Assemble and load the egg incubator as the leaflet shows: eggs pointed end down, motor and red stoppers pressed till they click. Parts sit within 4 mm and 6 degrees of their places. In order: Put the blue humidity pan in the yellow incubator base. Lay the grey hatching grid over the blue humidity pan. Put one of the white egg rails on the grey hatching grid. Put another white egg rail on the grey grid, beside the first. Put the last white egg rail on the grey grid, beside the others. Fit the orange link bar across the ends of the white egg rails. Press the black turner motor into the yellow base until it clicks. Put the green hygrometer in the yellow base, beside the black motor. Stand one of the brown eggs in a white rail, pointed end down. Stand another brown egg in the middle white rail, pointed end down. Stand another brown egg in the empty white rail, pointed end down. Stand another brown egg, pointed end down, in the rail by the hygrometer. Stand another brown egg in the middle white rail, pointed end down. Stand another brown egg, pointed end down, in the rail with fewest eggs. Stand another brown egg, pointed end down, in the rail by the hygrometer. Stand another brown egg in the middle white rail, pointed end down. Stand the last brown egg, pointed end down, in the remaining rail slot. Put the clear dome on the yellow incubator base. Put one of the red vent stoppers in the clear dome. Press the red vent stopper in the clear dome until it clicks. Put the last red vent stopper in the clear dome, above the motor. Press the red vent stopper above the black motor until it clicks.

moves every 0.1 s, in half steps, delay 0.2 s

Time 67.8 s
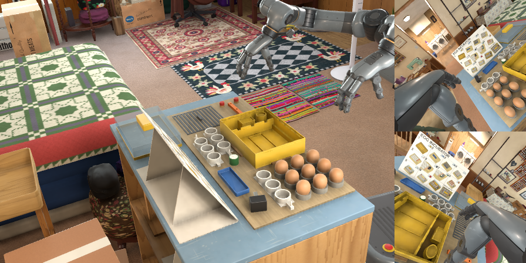C530 R542665639500600500404500473096t517487622i529606624m506607625r482607621e603645722 L599638520501600500596499528096t517513622i529394623m506393625r482393621e690645503

hold
B499500496
B497500486
B493500471
R501498506 L499498504 B489500456
B487501444
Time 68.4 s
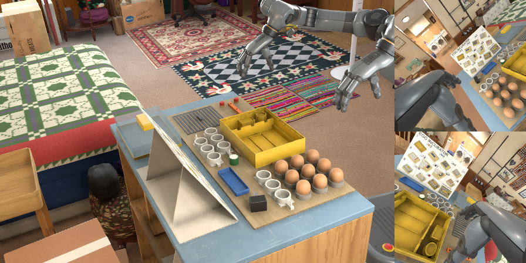C530 R543665645500600501403500476096t517487622i529606623m506607625r482607621e608645726 L595639524501600501597499524096t517513622i529394623m506393625r482393621e687645503

B485501435
R500500503 L500498503 B483501430
R502500501 B481501427
B481501426
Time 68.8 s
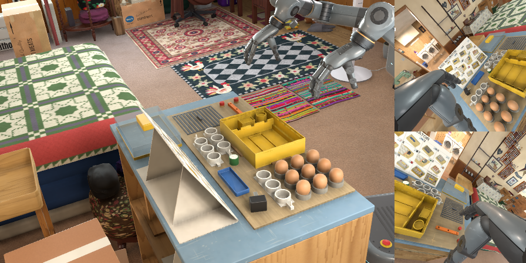C530 R554665676500600500400500495096t517487622i529606623m506607625r482607621e633645743 L583638547501600500600499506096t517513622i529394623m506393625r482393621e669645509

B482501428
L500500500 B484501432
B485501439
B487501449
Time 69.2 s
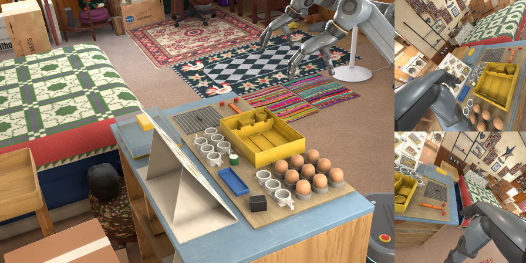C530 R575665707500600500401500516096t517487622i529606623m506607625r482607621e666644756 L575638575501600500599499484096t517513622i529394623m506393625r482393621e651644520

R500500497 B491501462
L501500496 B494500477
R497500495 B498500490
R497500495 L498502496 B506500495
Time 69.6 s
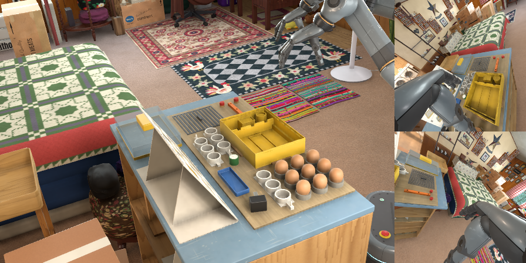C530 R589665723500600500404500528096t517487622i529606623m506607625r482607621e685645760 L573638592501600500596499472096t517513622i529394623m506393625r482393621e641644528

B518500489
B532500478
B544499467
R493508509 B553498461
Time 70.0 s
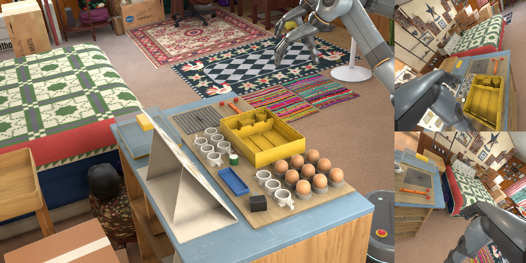C530 R586664728500600501405499531096t517487622i529606623m506607625r482607621e682645763 L566638597500600500595500469096t517513622i529394623m506393625r482393621e631645532

B559498458
L500498503 B562498458
B560498459
B555498462
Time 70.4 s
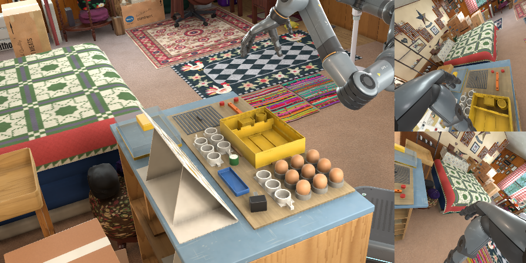C530 R574665753500600500410500543096t517487622i529606623m506607625r482607621e675645775 L538638626501600500591499458096t517513622i529394623m506393625r482393621e596645552

B548499468
B537499476
R504496495 B523499484
L507496491 B510500494
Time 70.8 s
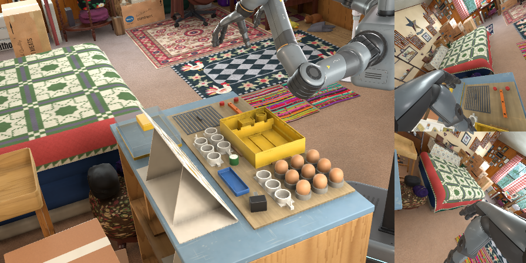C530 R566666775500600500414501551096t517487622i529606623m506607625r482607621e670645785 L518639652501600499586499449096t517513622i529394623m506393625r482393621e569644572

R505494494 B502500507
B501500519
B502500530
R494502498 L496504499 B503500541
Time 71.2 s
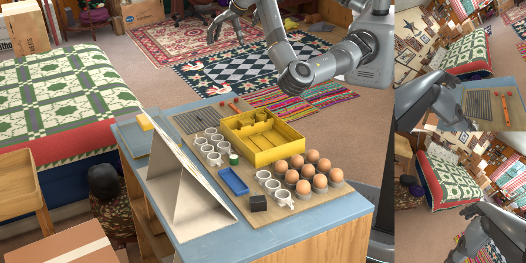C530 R564665775500600500414500551096t517487622i529606623m506607625r482607621e666645787 L517638651500600500586500449096t517513622i529394623m506393625r482393621e567645573

B504500551
L501500496 B506500560
B506500566
R498500499 B506500571
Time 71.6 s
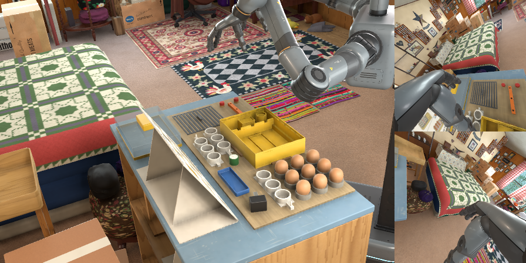C530 R546665759500600500407500538096t517487622i529606623m506607625r482607621e645645786 L517638630501600500593499463096t517513622i529394623m506393625r482393621e579645559

R498500499 B507500576
B507500579
B507500579
B507500578
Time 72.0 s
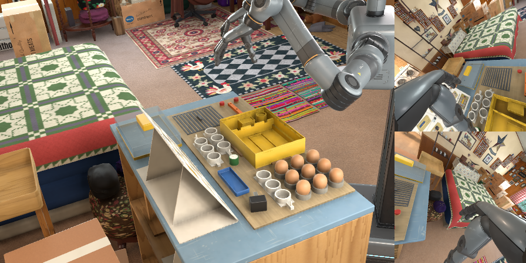C530 R523665730500600500401500516096t517487622i529606623m506607625r482607621e615645778 L524638598501600500599499484096t517513622i529394623m506393625r482393621e600645543

L503498500 B507500576
B506500570
B506500563
B505500554
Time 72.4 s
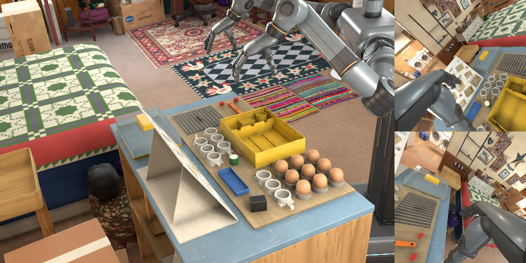C530 R508665697500600500400500494096t517487622i529606623m506607625r482607621e586645764 L539638568501600500600499506096t517513622i529394623m506393625r482393621e625645532

R500500503 B504500545
L499500504 B503500534
R502500504 B503500522
B501500510
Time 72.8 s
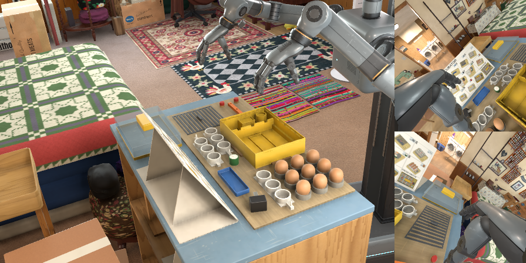C530 R503665674500600500402500480096t517487622i529606623m506607625r482607621e570645753 L551638551501600501598499520096t517513622i529394623m506393625r482393621e641645528

R499500504 L498498503
hold
hold
hold
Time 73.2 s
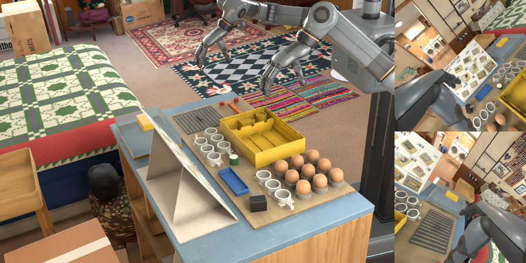C530 R502665672500600500402500478096t517487622i529606623m506607625r482607621e568644751 L552638550501600500598499522096t517513622i529394623m506393625r482393621e643645527

hold
hold
L500500500
hold
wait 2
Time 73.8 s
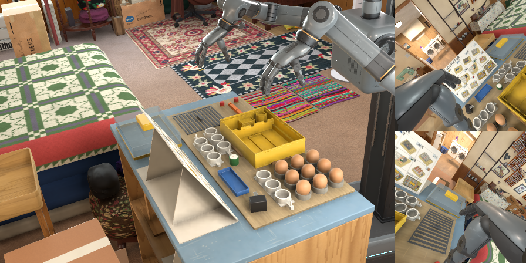C530 R502665672500600500402500478096t517487622i529606623m506607625r482607621e569644751 L552638550501600500598499522096t517513622i529394623m506393625r482393621e643645527

Lm500509501r500504501
Lm500534493r502523500
Li500501500m500555472r505557482
Lm500551457r505561457
Lm500529461r503541450
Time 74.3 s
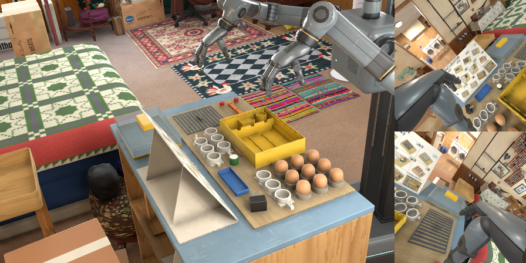C530 R502665672500600500402500478096t517487622i529606623m506607625r482607621e569644751 L552638550501600500598499522086t517513622i529394624m506427617r484419620e643645527

hold
Lr500502486
Lm500501495r500500494
Lr500500496
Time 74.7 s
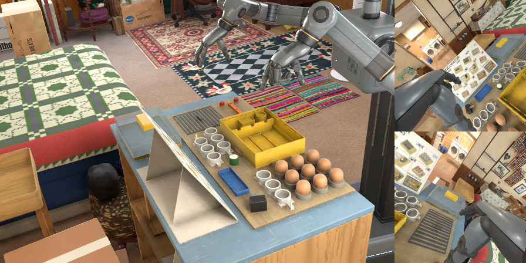C530 R502665672500600500402500478096t517487622i529606623m506607625r482607621e569644751 L552638550501600500598499522071t517513622i529395624m506456579r487460571e643645527

Rr500497501
Rr502477499
Rr505443481
Rr505439456
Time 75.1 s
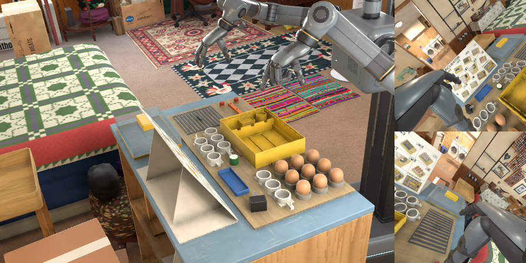C530 R502665672500600500402500478096t517487622i529606623m506607625r483601622e569644751 L552638550501600500598499522071t517513622i529395624m506456575r487460567e643645527

Rr503459450
hold
hold
Rr500500494
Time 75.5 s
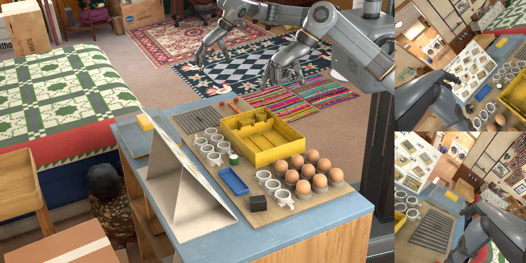C530 R502665672500600500402500478096t517487622i529606623m506607625r487540573e569644751 L552638550501600500598499522071t517513622i529395624m506456575r487460567e643645527

R498504499t500504501i500497501m500496500 L497504500t500496501i499509501
R494518495500498500500t500509502i499491501m500491500 L490518500500498500500t500491502i499514502
R485534490500496500500t500511501i499489501m500488500 L478538498500494500500t500489501i499516501
R477548487500494500500t500512501i499488500m500488500 L464564497500490500500t500488500i499513500
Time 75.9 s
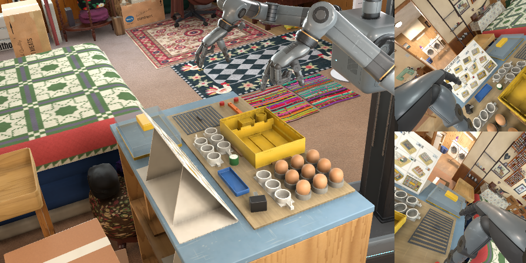C530 R502667672500600500403500478095t517491623i529602625m506603625r487540567e568645751 L551640550501600500597499523063t517509623i528403625m506456575r487460567e643645527

R476556486500492500500t500512500i499489500m500488500 L451584497500488500500t500488500i500504500
R476558486500492500500t500512500i499488500m500488500 L446594498500486500500t500495500i500501500
R475556483499492502500t500512500i499488500m500488500 L444600497500484500500t500489501i499511500m500500498r500499498
R475556483499492502500t500512500i499489500m500488500 L444602497499484502500t500497500i500503500m500500499r500499500
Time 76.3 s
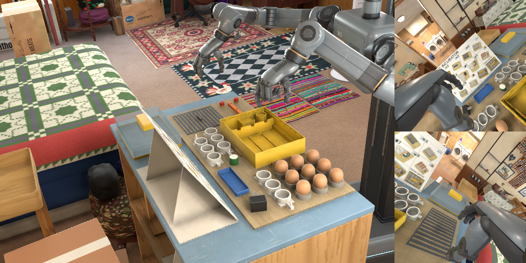C530 R497678669500600501404500472065t517506624i527587625m506588625r487540567e567650749 L542657550501600501595499531045t517496623i527413625m506456575r487460567e640651528

R477558484500492500500t500511500i499488500m500488500 L441604497499486502500t500491500i499507500r500500499
R476556486500492500500t500509500i499488500m500488500 L441602497500486503500t500500499i501496500m500500501r500500501
R474558485499492502500t500509500i499489500m500488500 L441602497500484503500t500501500
R476556486499494502500t500509500i499494500m500495500 L444602497499484502500
